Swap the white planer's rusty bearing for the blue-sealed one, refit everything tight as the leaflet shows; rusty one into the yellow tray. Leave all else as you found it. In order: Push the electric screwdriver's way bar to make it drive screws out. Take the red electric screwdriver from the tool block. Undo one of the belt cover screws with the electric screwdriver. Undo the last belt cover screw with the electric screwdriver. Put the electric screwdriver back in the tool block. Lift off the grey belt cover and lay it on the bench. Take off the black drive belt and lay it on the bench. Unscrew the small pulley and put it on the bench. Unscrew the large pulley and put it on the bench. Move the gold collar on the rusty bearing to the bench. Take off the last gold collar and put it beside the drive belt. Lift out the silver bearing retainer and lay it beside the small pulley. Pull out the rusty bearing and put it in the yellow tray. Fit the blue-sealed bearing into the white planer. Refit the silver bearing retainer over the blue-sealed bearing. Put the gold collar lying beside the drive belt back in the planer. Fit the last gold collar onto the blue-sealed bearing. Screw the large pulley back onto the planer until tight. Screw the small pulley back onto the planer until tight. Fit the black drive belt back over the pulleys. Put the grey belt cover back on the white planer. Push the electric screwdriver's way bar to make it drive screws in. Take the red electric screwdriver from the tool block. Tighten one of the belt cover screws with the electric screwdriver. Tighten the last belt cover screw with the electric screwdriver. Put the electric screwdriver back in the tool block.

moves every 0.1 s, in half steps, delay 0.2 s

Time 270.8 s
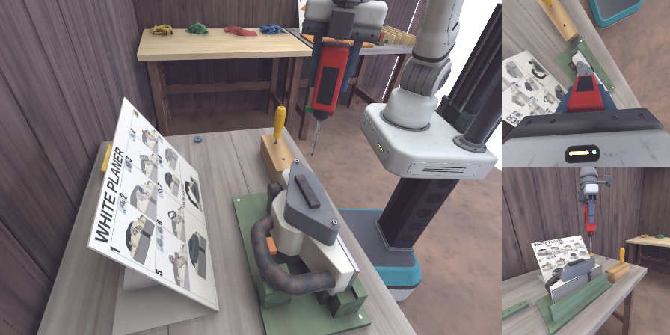C539 R536549368500600500597500476042e605481431

R486542600503472500500
R487542591503474500500
R489538581500476500500
R491538574500478500500
R489548576500476500500
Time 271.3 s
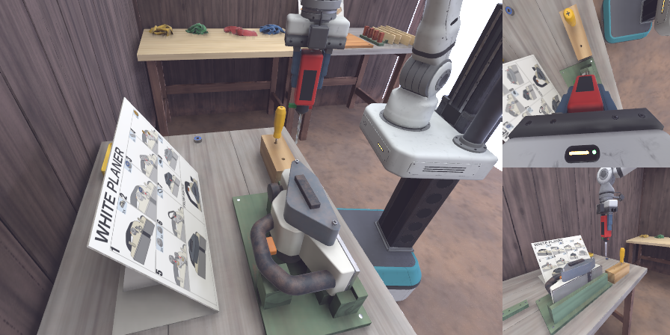C539 R532560392500600500600500501042e608477441

R489562576501472502500
R490566562500474500500
R495560539500480500500
R499544517500488500500
R500530506
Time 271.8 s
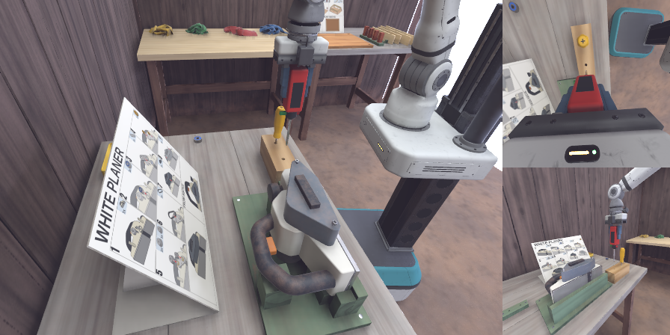C539 R530574408500600500598500521042e606477446

R501512502
hold
hold
hold
hold
R499514498
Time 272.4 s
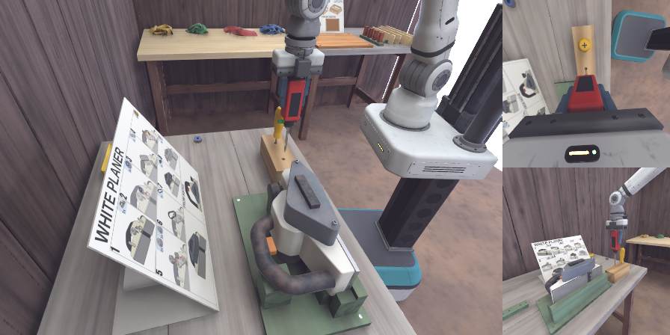C539 R530579409500600500597500524042e605478445

R497530500
R497540500
R498538501
R501544502
R501552502
R500556500
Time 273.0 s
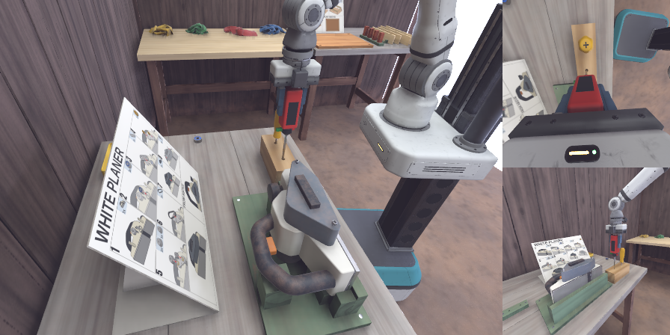C539 R529587409500600500597500524042e600480443

R500552500
R500538500501500502500
R500524500
R500510500
hold
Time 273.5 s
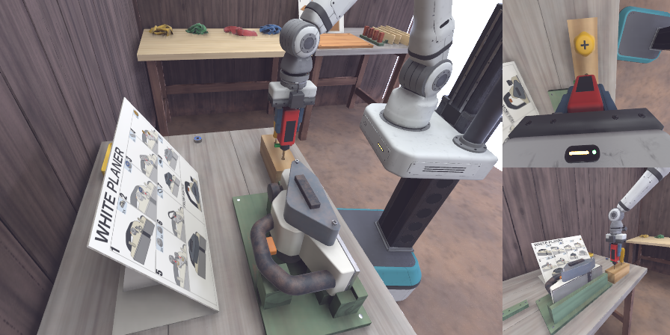C539 R530599408500600500597500524042e595483441

hold
R498500501500500500522
hold
hold
R500498500501500502500
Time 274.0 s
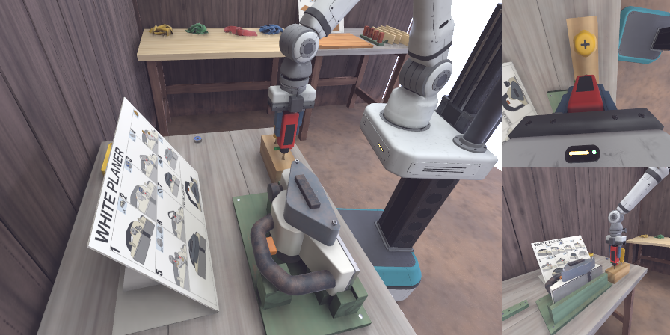C539 R529600408501600500597499524044e594483440

hold
hold
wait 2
R501480502
R501458502
R501440502
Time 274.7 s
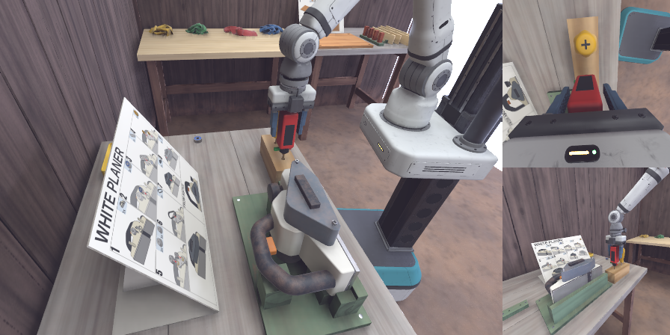C539 R529600408500600500597500524064e595483441

R502436499
R499436498
R500436497500504500535
R501440486500518500500
R502450466500538500500
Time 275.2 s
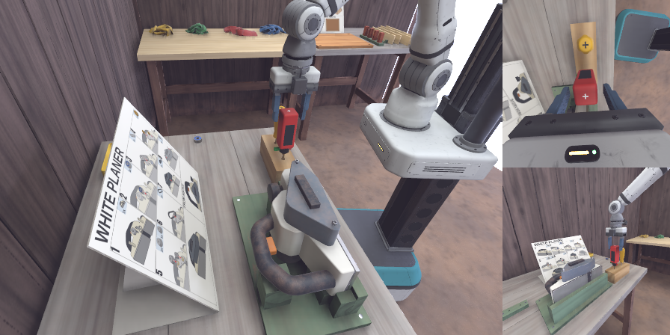C539 R529585408500600500597500523064e602479444

R503466436500558500500
R503482410500572500500
R504494393499574498500
R505502390499574498500
R505508390500570500500
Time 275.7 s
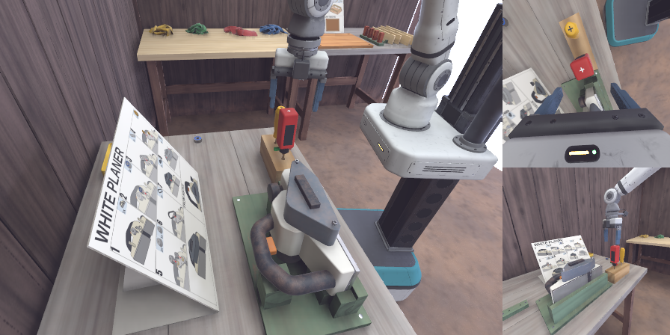C539 R530576394499600500598501481099e602480438

R505510390500570500500
R506512388500568500500
R505512390499568498500
R504512393499566498500
R503512397498562501500
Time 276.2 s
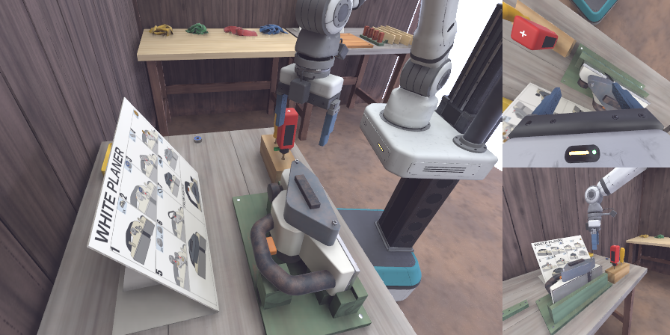C539 R531578367500600501570501428099e596488423

R504510414498552501500
R505508432498542501500
R503504455499528498500
R499502472500518500500
R499502487
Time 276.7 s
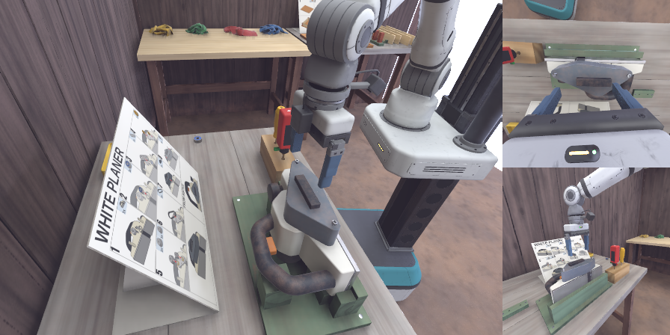C539 R533581345500600501530501405099e593497411

hold
hold
hold
hold
hold
hold
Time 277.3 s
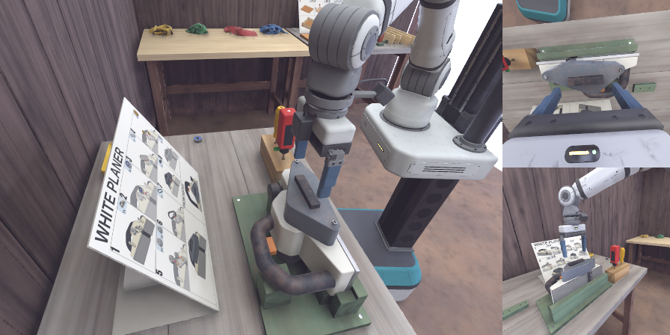C539 R533581343500600501526501403099e592498410

R500516500
R501534502
R501548502499500498500
R501546502
R500534500
R502522499
R502510499
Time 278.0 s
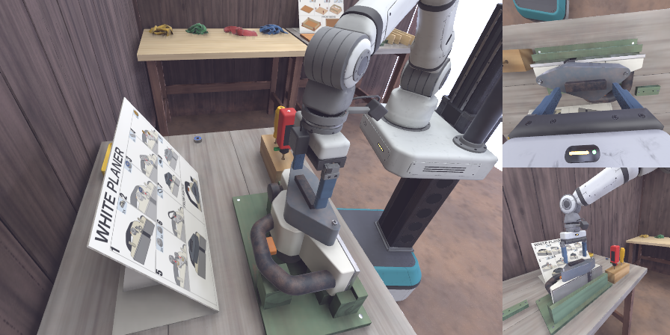C539 R533590343501600500526500403099e591500409

hold
hold
R500500500500500500460
R500500500500500500460
R500500500500500500460
R500500500500500500460
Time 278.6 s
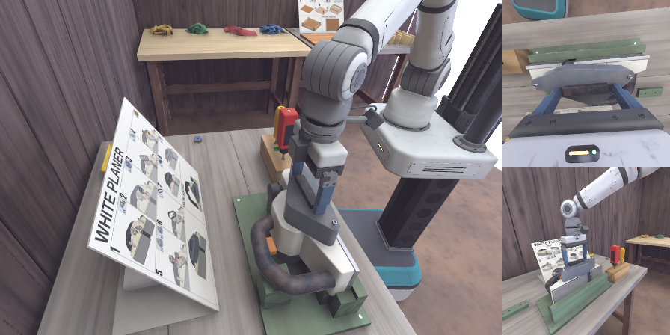C539 R533592343500600500526500403099e590501408

R500500500500500500460
R500500500500500500490
R500500500500500500490
R500500500500500500490
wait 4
R500494500
R500488500
R500486500
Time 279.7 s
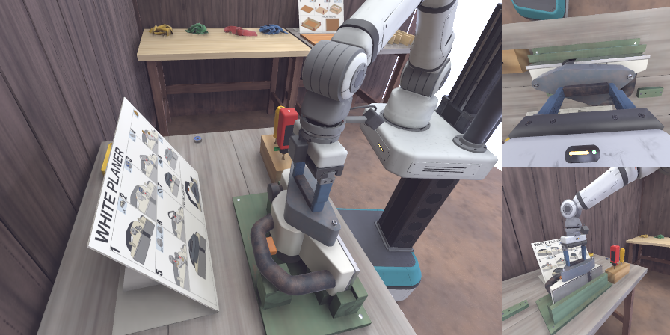C539 R533592343500600500526500403084e590501408

R500488500
R500492500
hold
hold
hold
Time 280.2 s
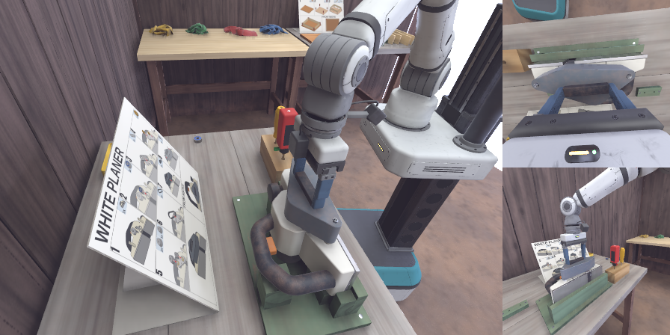C539 R533590343500600500526500403084e591500409

R500476500
R501454502
R503442500
R502446499
R498446491500502500500
R492444494500508500500
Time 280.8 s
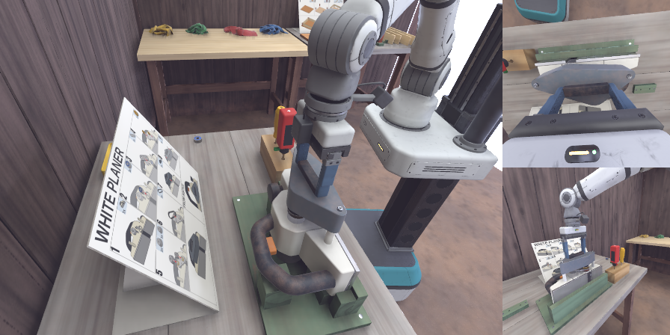C539 R533579342500600500526500403084e592498410

R475454511500524500500
R454472535500542500500
R434492561500556500500
R423502576500564500500
R418506582500570500500
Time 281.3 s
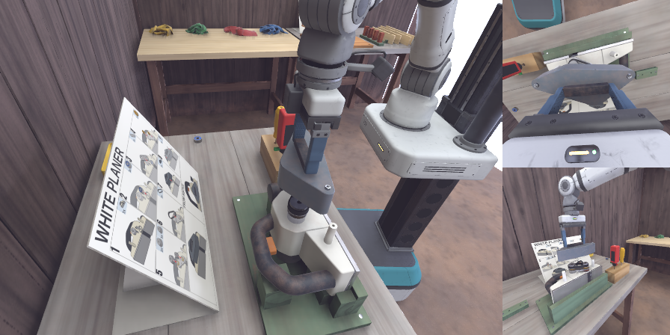C539 R525571348500600500500500400084e590498413

R416508584500572500500
R416510584503570500500
R418508582503570500500
R418508582500568500500
R419508584500564500500
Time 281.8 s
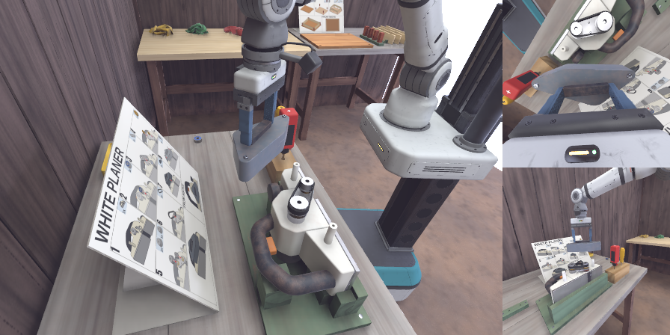C539 R504574368500600500443500418084e579501421

R427510590500552500500
R434514595501540502500
R441516599500530503500
R442516601501524502500
R445516601500522500500
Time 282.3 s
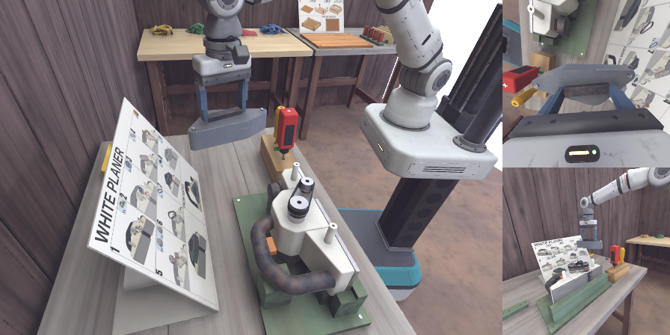C539 R486577391500600500414500449084e569505430

R445516601500520500500
R445516601500520500500
R447518600500520500500
R447526591500520500500
R452540579501518502500
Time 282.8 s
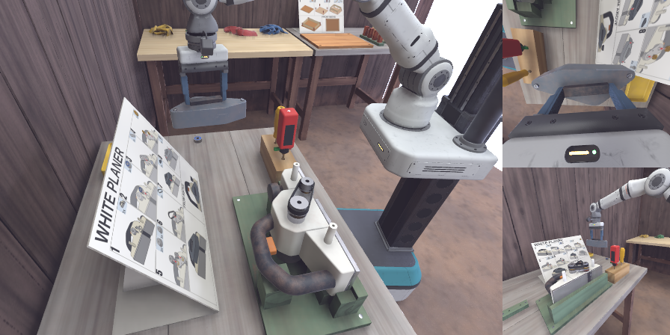C539 R472581416500600499406500466084e561511441

R464566547501512502500
R475592517
R482608495
R484612488500500500500
R485610486
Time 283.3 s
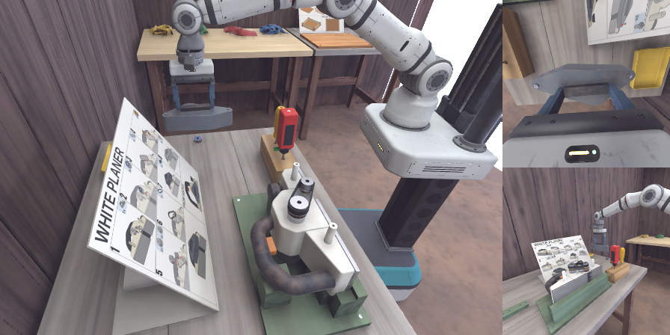C539 R463599426500600500403500474084e552522445

R488604486
R491586489
R493564492
R496540495
R499522498
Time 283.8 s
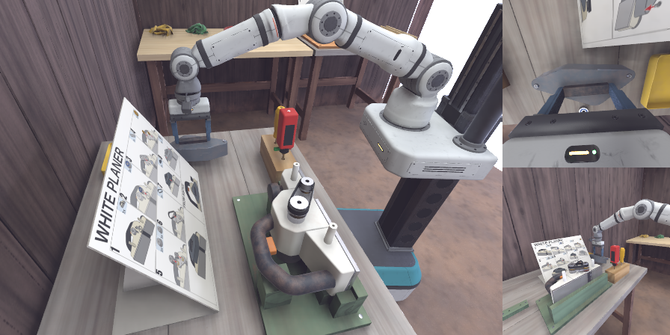C539 R460623423500600500403500474084e547535443

R500510500
R501506502
hold
hold
R502502499500500500515
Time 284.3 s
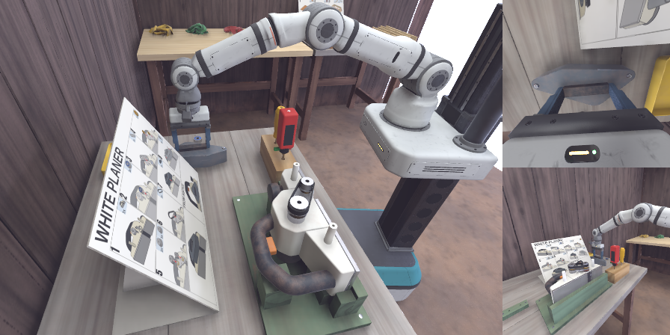C539 R460626423500600500403500474084e546537442

hold
R500500500
hold
hold
hold
hold
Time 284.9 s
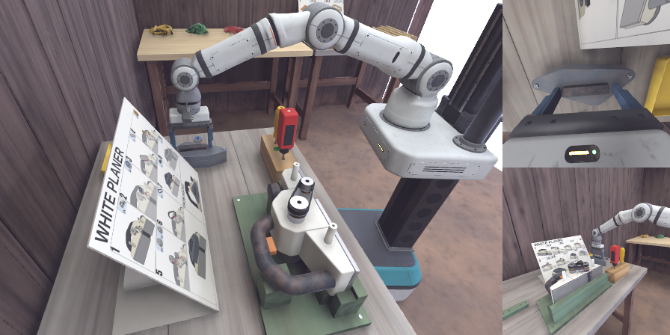C539 R460627423500600500403500474099e546538442

hold
R504478499500494500460
R510452496500484500460
R528426486500462500460
R548418476500444500460
R566414466500432500460
R576416463500432500460
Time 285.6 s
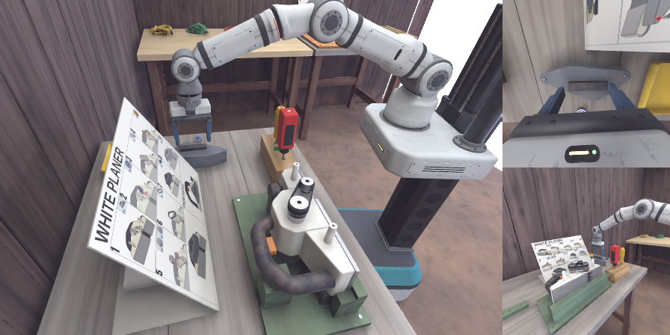C539 R465615421500600500412500453070e551526442

R576424463500436500460
R570436465502442499466
R566444466502446499500
R565448462502446499500
R573450447499440498500
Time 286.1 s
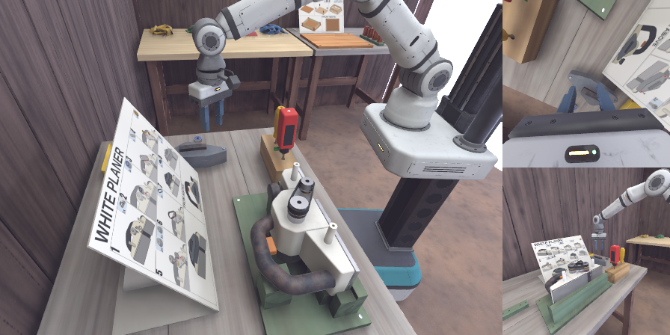C539 R481598413499600500445500417030e566506439

R580452433499432498500
R582460420500426500500
R579468415500426500500
R576480407500428500500
R573486404500428497500
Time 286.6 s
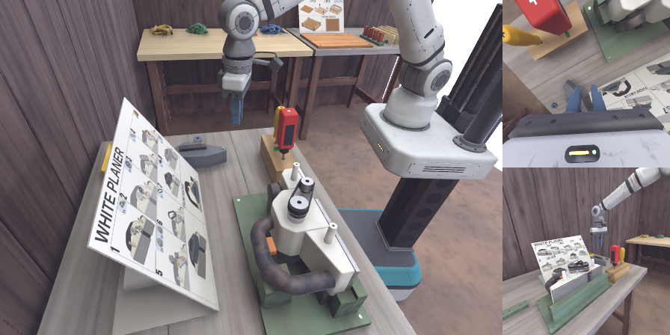C539 R500587398499600500498500400018e580494434

R569492400500430500500
R568496398500432500500
R568500398500432500500
R566500397499432498500
R565500398499432498500
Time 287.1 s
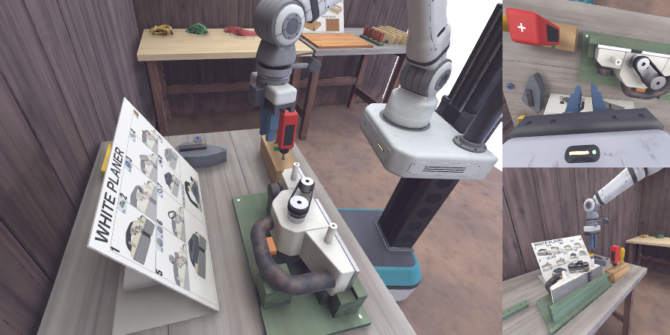C539 R518584373499600500556501417018e589492424

R563500402499434498500
R555500414500442500500
R544500432500454500500
R529500454500470500500
R518498471499482498500
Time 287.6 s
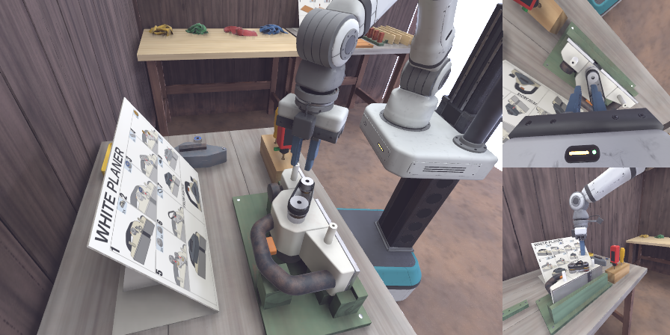C539 R533584350500600500591500459018e593495413

R509498486499490498500
R505500496
hold
hold
hold
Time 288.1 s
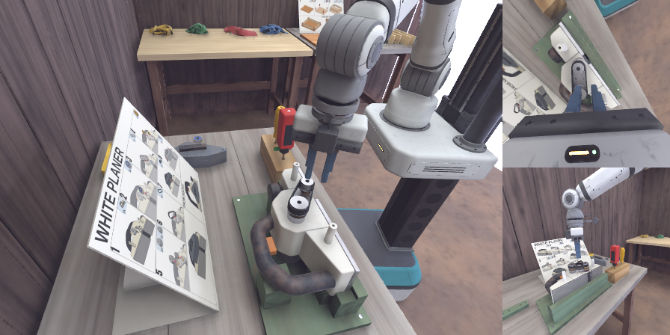C539 R536584344501600500596500471018e594496411

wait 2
R500520500
R500540500500502503500
R500556500
R500554500
R500544500
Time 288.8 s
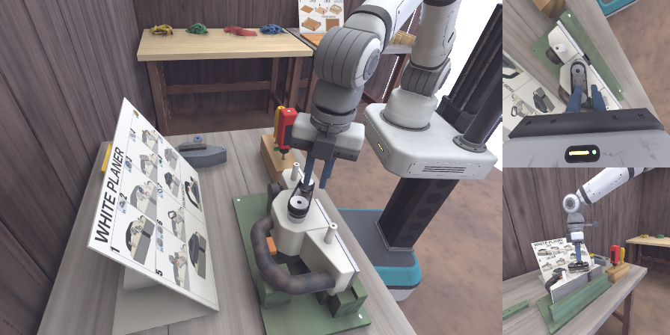C539 R536591344499600500595501470018e593497410

R499530498
R500514500
hold
hold
R500498500500500500482
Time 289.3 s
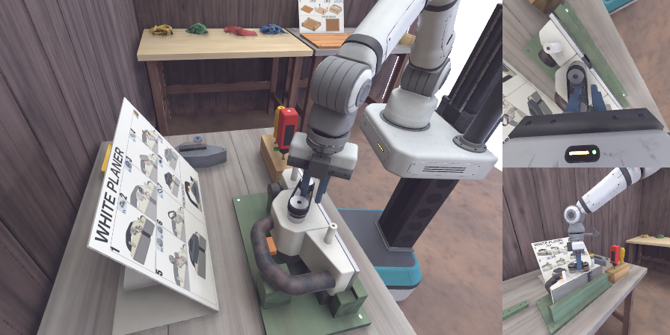C539 R536598345499600500595501470018e592499409

hold
hold
hold
hold
hold
hold
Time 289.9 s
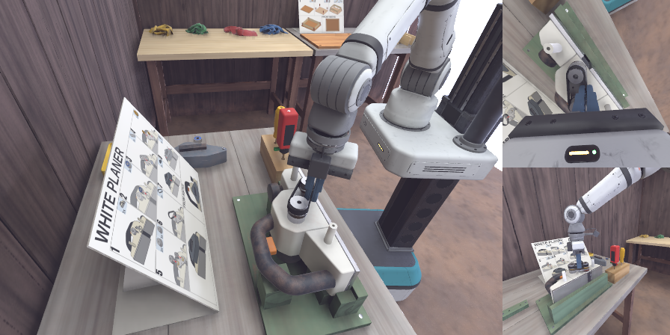C539 R536598344499600500595501470002e592499409

hold
R500478500
R497456503500498500500
R482440513500484500500
R464444529500468500500
R437458547500456500500
R422472560500452500500
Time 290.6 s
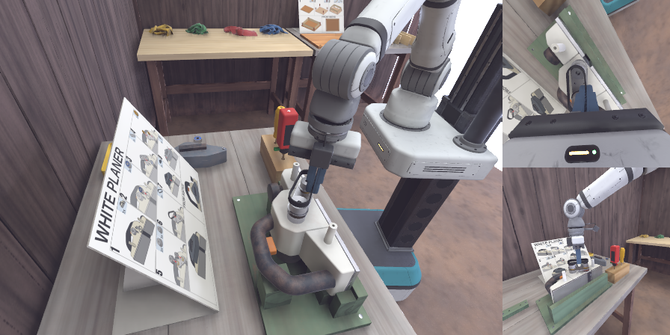C539 R534589346499600500597500477001e592497412

R421488561500456500500
R428496555500462500500
R433504554500464500500
R432514562501462502500
R433528575501458502500
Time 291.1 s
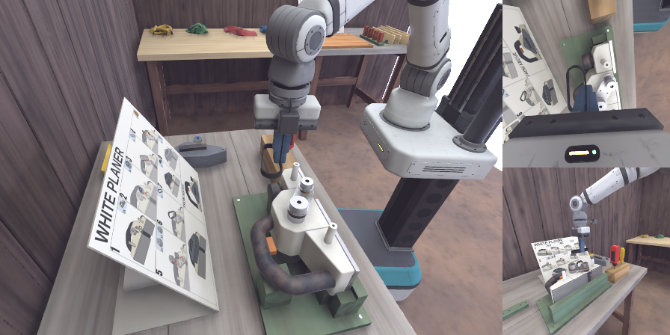C539 R516584359500600499599500513001e584499418

R435540583501454502500
R442550588500452500500
R447558586500454500500
R458556577500458500500
R467552569501464502500
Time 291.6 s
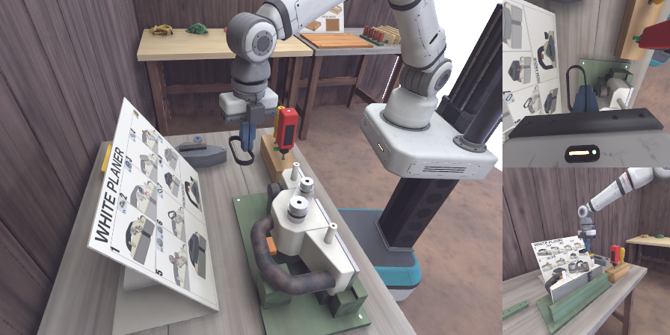C539 R500593379500600500587500549001e574503425

R472554562500464503500
R473560561500464503500
R475578556500458500500
R477594552500454500500
R482606540500450500500
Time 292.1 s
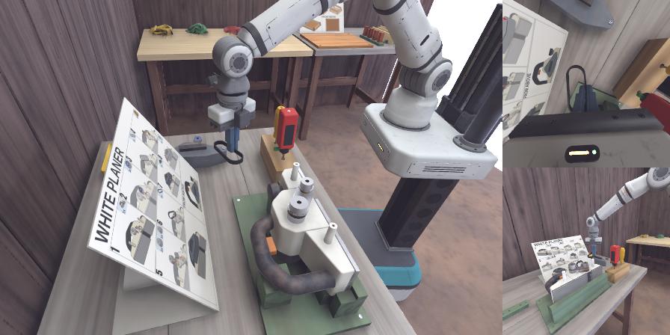C539 R492608395500600500566500575001e567508430

R487606527501452502500
R493594517501462502500
R497574508500474500500
R500546503498486501500
R500526500
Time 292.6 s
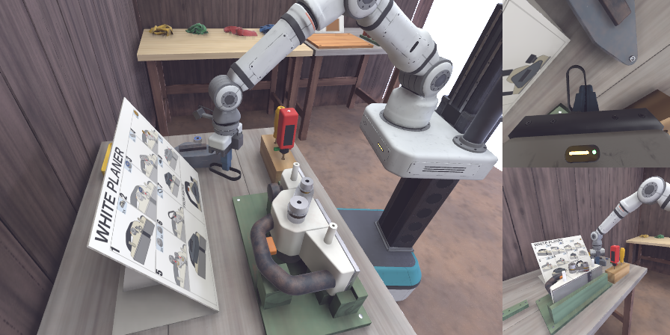C539 R488633403500600500534500594001e558520431

R502514499
R500508500
R500504500
hold
hold
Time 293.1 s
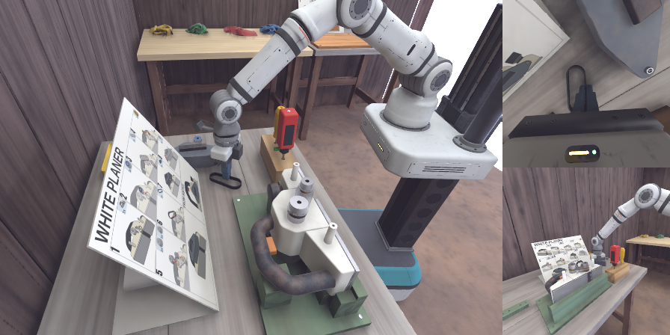C539 R488639403500600500530500595001e557522430

R500500500500500500512
hold
hold
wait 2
R502498499
hold
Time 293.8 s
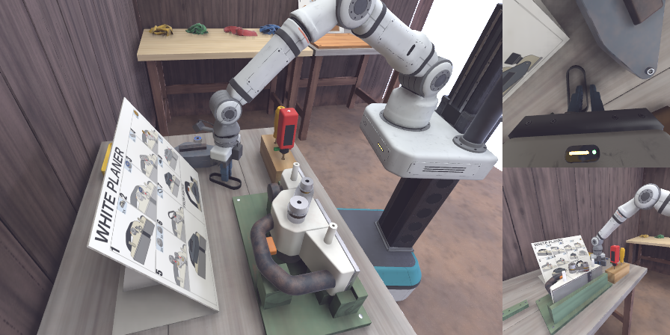C539 R488639403500600500530500595013e557522430

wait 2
R500482500500508500524
R502464499500520500500
R506450495500546500500
R512448489500570500500
R517444483502588499500
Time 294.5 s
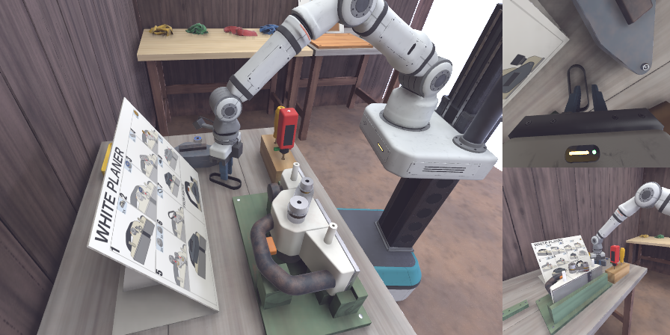C539 R489634403500600500538500592030e559519431

R520442480502596499500
R521442476500600500500
R524442473499600498500
R526444472499600498500
R527444473499598498500
